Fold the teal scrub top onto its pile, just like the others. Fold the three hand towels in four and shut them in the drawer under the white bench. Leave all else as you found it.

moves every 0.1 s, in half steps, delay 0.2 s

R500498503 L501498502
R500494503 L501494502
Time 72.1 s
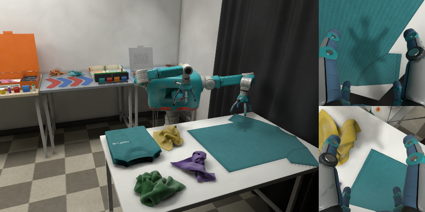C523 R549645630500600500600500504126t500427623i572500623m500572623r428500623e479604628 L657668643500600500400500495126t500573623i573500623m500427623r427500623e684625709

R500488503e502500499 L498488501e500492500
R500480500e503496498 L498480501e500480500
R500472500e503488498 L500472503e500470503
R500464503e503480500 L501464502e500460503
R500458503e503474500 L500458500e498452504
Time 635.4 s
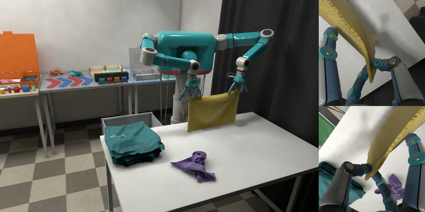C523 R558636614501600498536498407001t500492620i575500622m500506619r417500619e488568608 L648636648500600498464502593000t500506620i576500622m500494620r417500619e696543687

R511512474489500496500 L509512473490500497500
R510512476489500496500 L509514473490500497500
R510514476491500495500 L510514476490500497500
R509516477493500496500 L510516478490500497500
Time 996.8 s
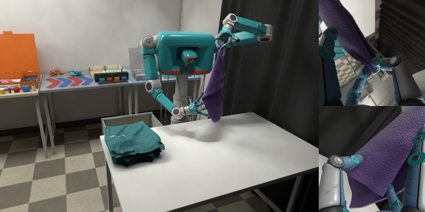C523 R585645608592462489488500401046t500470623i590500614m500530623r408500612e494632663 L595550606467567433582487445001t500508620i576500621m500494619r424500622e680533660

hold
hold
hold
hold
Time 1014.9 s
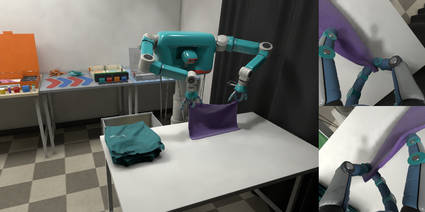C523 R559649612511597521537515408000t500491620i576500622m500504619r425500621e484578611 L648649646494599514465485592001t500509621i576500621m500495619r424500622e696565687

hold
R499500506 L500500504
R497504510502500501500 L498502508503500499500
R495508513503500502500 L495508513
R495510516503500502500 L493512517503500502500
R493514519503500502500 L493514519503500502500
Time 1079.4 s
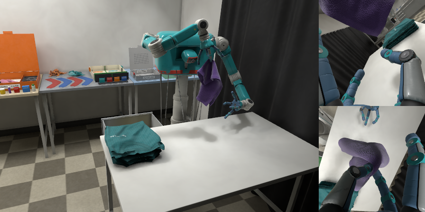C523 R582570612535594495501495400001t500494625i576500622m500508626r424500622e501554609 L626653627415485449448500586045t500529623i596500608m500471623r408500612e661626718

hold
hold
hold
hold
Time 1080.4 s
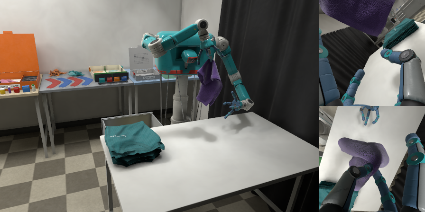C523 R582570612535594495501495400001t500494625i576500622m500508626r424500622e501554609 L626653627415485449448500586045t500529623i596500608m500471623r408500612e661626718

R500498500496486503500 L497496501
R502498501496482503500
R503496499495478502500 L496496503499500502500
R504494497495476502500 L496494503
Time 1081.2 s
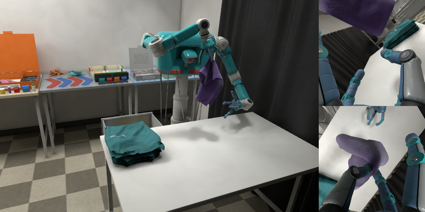C523 R583570611533595499528489405001t500494625i576500622m500508626r424500622e502553609 L625652627416484449448500586045t500529623i596500608m500471623r408500612e660626718

R503498499495474502500 L495496502499500502500
R503498499494474503500 L495496502
R504496497492474502500 L496494500
R504496497494474503500 L496494500497500501500
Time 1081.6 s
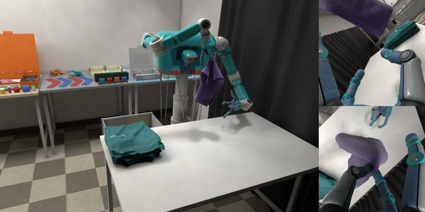C523 R583570611531595501549485414001t500494625i576500622m500508626r424500622e503552609 L624651627416483449448500586045t500529623i596500608m500471623r408500612e660627718

R503496499494474503500 L495496502
R501496498494474503500 L495496502499500502500
R501496498495476502500 L495496502
R503498499495476502500 L495496502499500502500t500497500m500502500
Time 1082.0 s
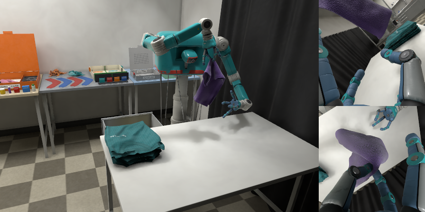C523 R584569610529596502563483424001t500494625i576500622m500508626r424500622e505551610 L623651627416482449448500586045t500529623i596500608m500471623r408500612e659627718

R504498497494474503500 L495496502t500496499i499500501m500507498r496500497
R504496497494474503500 L496494500499500502500t500498500i499500500m500502500
R503496499495474502500 L496494500t500496499i499500501m500507498
R503496499496474500500 L493496501499500502500t500500501i501500499m500498501r498500498
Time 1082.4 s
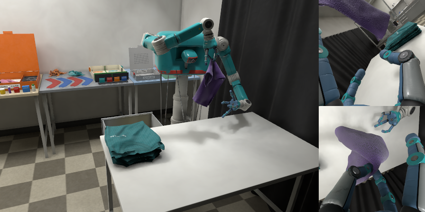C523 R585570609526596503576481438001t500494625i576500622m500508626r424500622e506550610 L622651627416480449448500586038t500526622i596500609m500475623r406500610e658628718

R503496499495474502500e504486502 L493496501i501500499
R503496499495474502500e497472501 L495496502499500502500m500497501
R504496497495474502500 L495496502t500501500
R504496497497474501500 L493496501499500502500
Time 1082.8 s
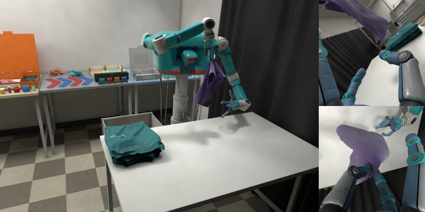C523 R585569609524597505588480457001t500494625i576500622m500508626r424500622e507547611 L620650627416479449448500586039t500526623i596500608m500474623r404500609e658628718

R503498499497474501500 L491496500499500502500
R504496500495474502500 L494494499
R505496498495474502500 L493494501499500502500
R504496500496474503500 L493496501
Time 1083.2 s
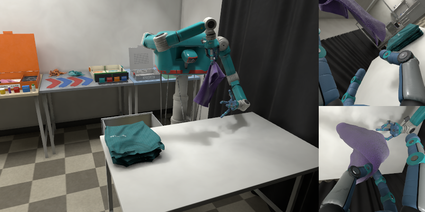C523 R586569608522597506595480475001t500494625i576500622m500508626r424500622e508546611 L619650626417478450448500586039t500527623i596500608m500474623r404500608e657628718

R503496499496474503500 L493496501499500502500
R504498497496474500500 L491496500
R505498498496474500500 L491496500499500502500
R504496500495474502500 L493496501
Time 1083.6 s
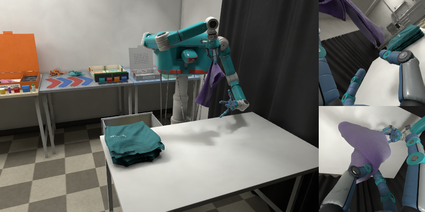C523 R587569607520598508598480492001t500494625i576500622m500508626r424500622e511545612 L617649626417477450448500586039t500527623i596500608m500474623r404500608e655629718

R504496500496476503500 L493496501
R503496499497480501500 L493496501497500501500
R503496499497484501500
R502496501497490501500 L496496500
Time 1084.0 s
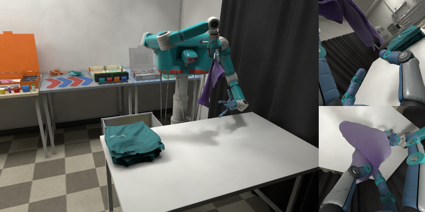C523 R588569607518598509598481510001t500494625i576500622m500508626r424500622e513544613 L616649626417476450448500586039t500527623i596500608m500474623r404500608e654629717

hold
R501498503500498500500
R499498502
hold
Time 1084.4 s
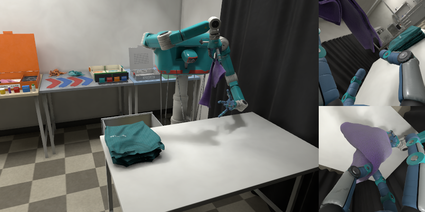C523 R588569607517598508597482515001t500494625i576500622m500508626r424500622e514544613 L615649626417475450448500586039t500527623i596500608m500474623r404500608e654629717

hold
hold
hold
hold
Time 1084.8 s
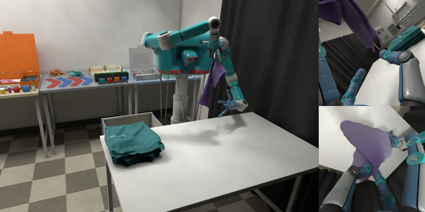C523 R588569607517598509597482515001t500494625i576500622m500508626r424500622e514544613 L615649626417475450448500586039t500527623i596500608m500474623r404500608e654629717

hold
hold
hold
hold
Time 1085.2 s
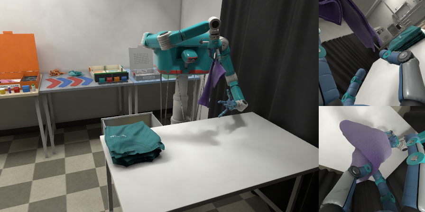C523 R588569607517598509597482515001t500494625i576500622m500508626r424500622e514544613 L615649626417475450448500586039t500527623i596500608m500474623r404500608e654629717

hold
hold
hold
hold
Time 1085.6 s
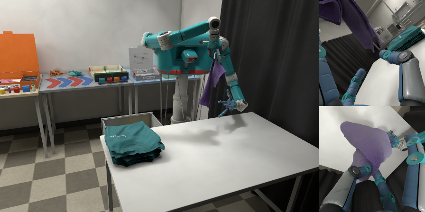C523 R588569607517598509597482515001t500494625i576500622m500508626r424500622e514544613 L615649626417475450448500586039t500527623i596500608m500474623r404500608e654629717

hold
L498496499499498502500t500498499m500503499
L495496497498496504500t500495498i499500501m500508497r502500502
L489496496497496505500t500498500i500500501m500503499r500500501
L485494494496494507500t500496499i499500502m500507498r502500502
L481492492495492509500t500503501i501500500m500497501r499500499
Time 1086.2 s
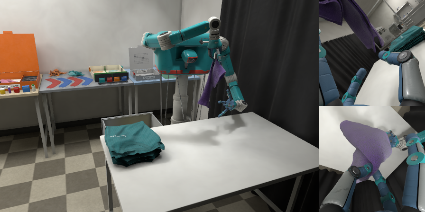C523 R588569607517598509597482515001t500494625i576500622m500508626r424500622e514544613 L614648625419472448446500584032t500524622i596500609m500478622r404500609e652630717

L482492490493492508500t500502501m500496502r499500499
L481492489493492508500t500502501
L481492489493490508500
L481494492495492509500m500499500e462514500
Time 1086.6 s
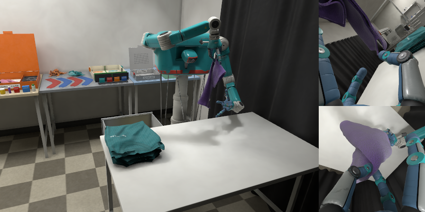C523 R588569607517598509597482515001t500494625i576500622m500508626r424500622e514544613 L610647623424466445442500581036t500525623i596500609m500476623r405500610e647633716

L483494493495494509500e461512497
L487494495495494504500
L493496496496496503500
L496498500
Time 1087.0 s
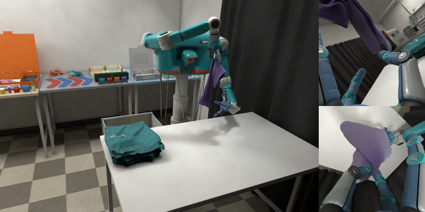C523 R588569607517598509597482515001t500494625i576500622m500508626r424500622e514544613 L607646621429460442437500578036t500525623i596500608m500475623r405500610e639635716

hold
L499496502
hold
hold
hold
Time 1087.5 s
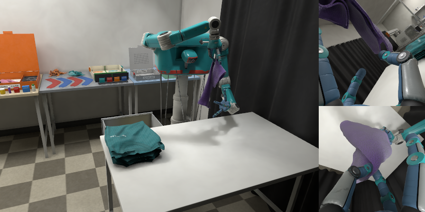C523 R588569607517598509597482515001t500494625i576500622m500508626r424500622e514544613 L607646620429459442437500578036t500525623i596500608m500475623r405500610e639635716

hold
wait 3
L496498503498498499500
L492498502496498498500
L487496502494496494500
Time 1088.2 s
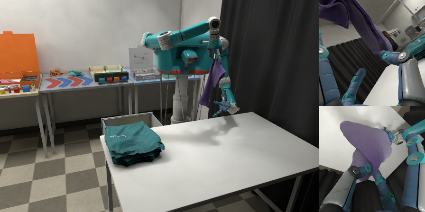C523 R588569607517598509597482515001t500494625i576500622m500508626r424500622e514544613 L607646620429459442437500578036t500525623i596500608m500475623r405500610e638635716

L486496501492496493500
L483496502490494493500
L478496502489494492500
L476496503487492491500
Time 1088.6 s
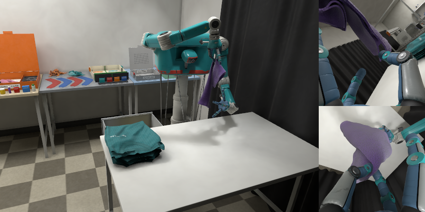C523 R588569607517598509597482515001t500494625i576500622m500508626r424500622e514544613 L604646621429459442434508575036t500525623i596500608m500475623r405500610e636636716

L477496501487492491500
L478496499488494489500
L478496499488494489500
L477496497489494492500
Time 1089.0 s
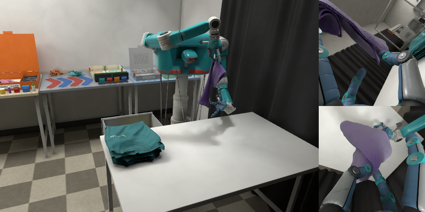C523 R588569607517598509597482515001t500494625i576500622m500508626r424500622e514544613 L599646620429459442432519570036t500525623i596500608m500475623r405500610e632636717

L477496497490494493500
L477496497494496494500
L479496497
L480496496
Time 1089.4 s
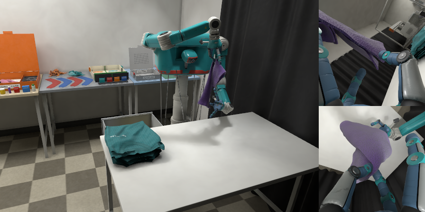C523 R588569607517598509597482515001t500494625i576500622m500508626r424500622e514544613 L594645619429459442430528566036t500525623i596500608m500475623r405500610e629637716

L478496495
L478496495
L478496495
L481496494
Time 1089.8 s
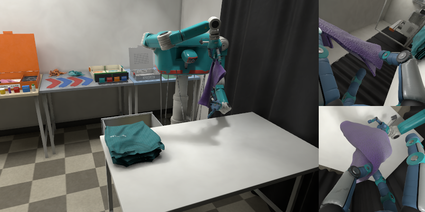C523 R588569607517598509597482515001t500494625i576500622m500508626r424500622e514544613 L590645618429459442430528566036t500525623i596500608m500475623r405500610e626637715

L484496496
L488498498
L491498500
hold
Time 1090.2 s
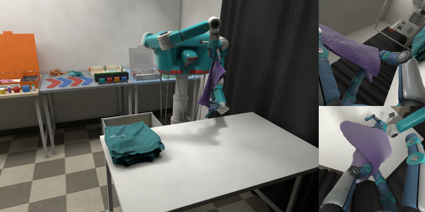C523 R588569607517598509597482515001t500494625i576500622m500508626r424500622e514544613 L586645617429459442430528566036t500525623i596500608m500475623r405500610e624637714

hold
L500496500
hold
hold
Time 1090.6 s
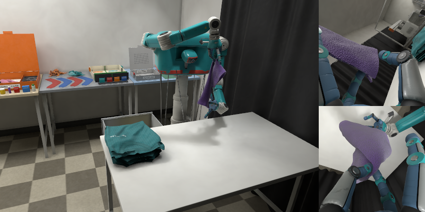C523 R588569607517598509597482515001t500494625i576500622m500508626r424500622e514544613 L585645617429459442430528566036t500525623i596500608m500475623r405500610e624637714

hold
hold
hold
hold
L498498499t500498500m500502500
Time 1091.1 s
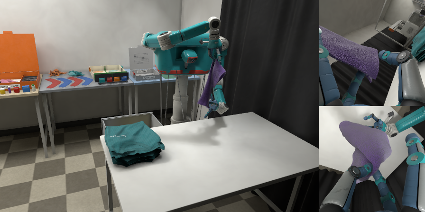C523 R588569607517598509597482515001t500494625i576500622m500508626r424500622e514544613 L585645617429459442430528566036t500525623i596500608m500475623r405500610e624637714

L498498495t500497499i499500501m500505498r499500499
L498496492t500489496i496500503m500516494r501500501
L498496492t500496500i499500500m500504500r499500499
L498496492t500498501i501500499m500501502
L497496494t500503501m500497502
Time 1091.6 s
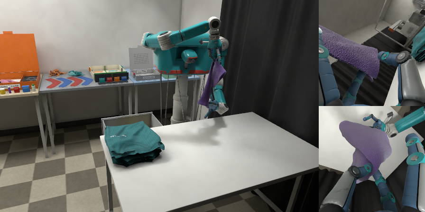C523 R588569607517598509597482515001t500494625i576500622m500508626r424500622e514544613 L584645615429459442430528566019t500517621i594500610m500485620r406500610e624637712

L497498496t500493497i499500501m500510496r500500499
L500498500t500498500i500500501m500504499r498500498
Lt500492497i496500503m500511495r500500499
Lt500502502i501500499m500497503r497500497
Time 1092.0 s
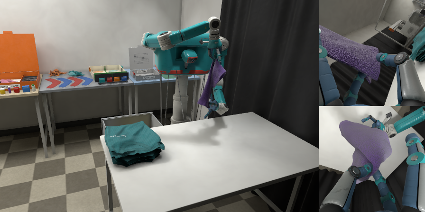C523 R588569607517598509597482515001t500494625i576500622m500508626r424500622e514544613 L584645614429459442430528566017t500516621i595500609m500486621r407500611e623637711

Lt500500501i501500499m500500501
Lt500495498i498500502m500507497r498500499
Lt500501500i501500499m500500501r496500496
Lt500496498i498500502m500506497r498500498
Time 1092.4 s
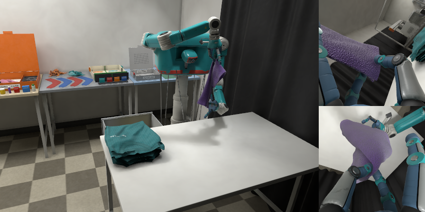C523 R588569607517598509597482515001t500494625i576500622m500508626r424500622e514544613 L584645614429459442430528566014t500515622i595500609m500488621r408500612e623637711

Lt500503502i502500498m500495503r497500497
Lt500495499i499500501m500506497r501500501
Lt500490495i495500504m500514491r505500504
Lt500502501i502500499m500498501r499500499
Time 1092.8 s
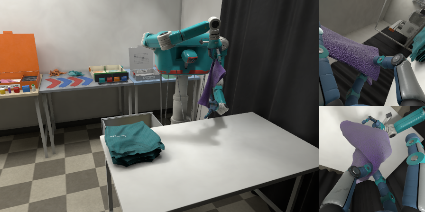C523 R588569607517598509597482515001t500494625i576500622m500508626r424500622e514544613 L584645614429459442430528566008t500513621i595500610m500491620r405500610e623637711

Lt500498500i500500501m500504499r501500500
Lt500493496i496500503m500511493r504500503
Lt500484490i495500504m500522484
Lt500483489i494500504m500523482r505500504
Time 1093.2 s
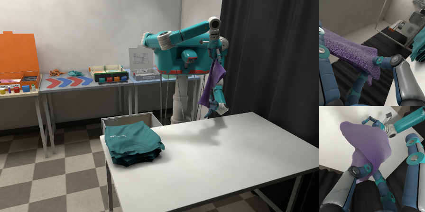C523 R588569607517598509597482515001t500494625i576500622m500508626r424500622e514544613 L584645614429459442430528566001t500509620i593500611m500495619r408500611e623637711

Lt500483489i497500502m500523482r506500504
Lm500523481r506500504
Lm500524481r506500504
Lt500484488i501500499r506500503
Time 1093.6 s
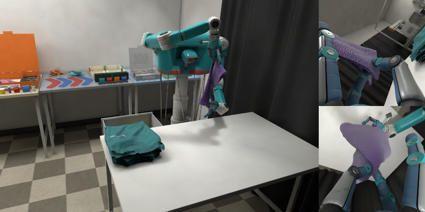C523 R588569607517598509597482515001t500494625i576500622m500508626r424500622e514544613 L584645614429459442430528566000t500508620i584500618m500495619r413500616e623637711

Lr506500503
Lt500483488m500524480r506500503
Lr505500502
Lr504500502
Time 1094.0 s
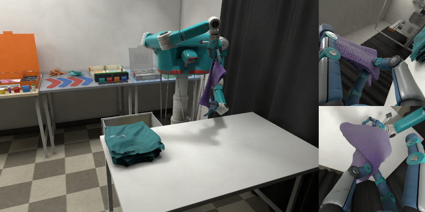C523 R588569607517598509597482515001t500494625i576500622m500508626r424500622e514544613 L584645614429459442430528566000t500508620i581500620m500496619r420500620e623637711

hold
hold
hold
R496498500 L506496501501500498500
R488500498500502500500 L515492501503500495500
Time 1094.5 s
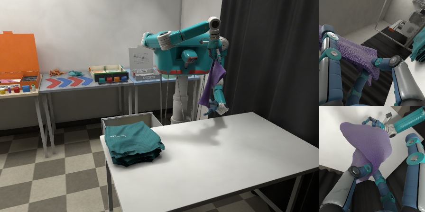C523 R588569607517598509597482515001t500494625i576500622m500508626r424500622e514544613 L584645614429459442430528566000t500508620i581500620m500496619r425500622e623637711

R480502496501506498500e473500490 L524488502505498491500e533498515
R475502496499506497500e464496487 L531484501508498489500e540496519
R470504493499508497500e459496487 L540480501510498485500e545494522
R465506493501510498500e457504488 L546476500511498483500e552492522
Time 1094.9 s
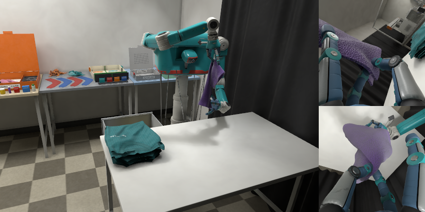C523 R585570606518598508597481512001t500494625i576500622m500508626r424500622e509544612 L589643614428465440431529566000t500508620i581500620m500496619r425500622e629637714

R464510492504510497500e458512489 L546474500511498483500e557490520
R466512491502508496500 L544472499511496483500e559486516
R466510491501510498500 L541468500511496483500
R467510493501510498500 L539466499512498482500
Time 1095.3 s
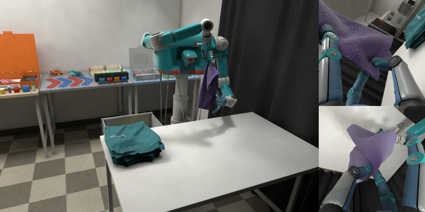C523 R576573603521597508598478504001t500494624i576500622m500508626r424500622e500546609 L600638613425482436434532568000t500508620i581500620m500496619r425500622e641634718

R469514494502510496500 L538464498511498479500
R470516493502510496500 L534462496511498476500
R471516491504512497500 L531460497511496476500
R471516491504510497500 L531456497510496473500
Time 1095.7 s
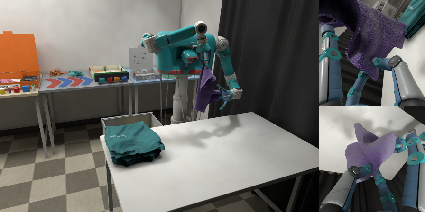C523 R571576602524597507597477497001t500494624i576500622m500508626r424500622e492550607 L607632612425498434438536570000t500508620i581500620m500496619r425500622e658628719

R472518494502510496500 L531456497510498473500
R473518495502510496500 L529456497509498475500
R474520493501510498500 L525454496509498475500e590404465
R476520494503510499500 L523452496509498475500
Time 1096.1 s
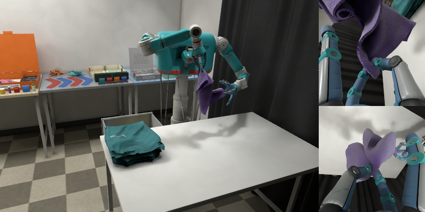C523 R565580600526596507596474489001t500494624i576500622m500508626r424500622e484554607 L614623611428517433444542571000t500508620i581500620m500496619r425500622e678613715

R477520497504510497500 L523452496509498475500
R479522497502510496500 L520450497509496475500
R483522498502510496500 L515448497510496473500
R487524500504510497500 L512448495511496472500
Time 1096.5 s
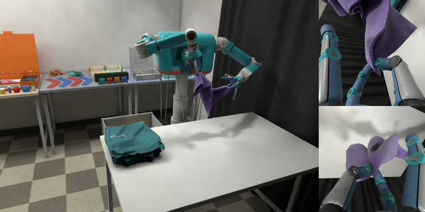C523 R560585598529596507594473481001t500494624i576500622m500509626r424500622e478558607 L619614610434535433451548573000t500508620i581500620m500496619r425500622e691594708

R492524502504510497500 L510448494507500470500
R496524503502512496500 L506448494505504471500
R498526504503512495500 L503448495503508470500
R499526506503512495500 L500446496501510469500
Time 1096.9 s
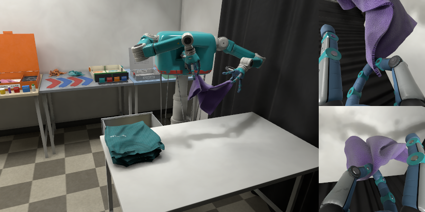C523 R558591598531595506592471473001t500494624i576500622m500509626r424500622e474563608 L621603609444552435462553576000t500508620i581500620m500496619r425500622e695585700

R498526508503512495500 L498446495501512469500
R499524506503512495500 L498448495500512470500
R499526506503512495500 L497448496500512470500
R501526507503514495500 L496446495500512470500
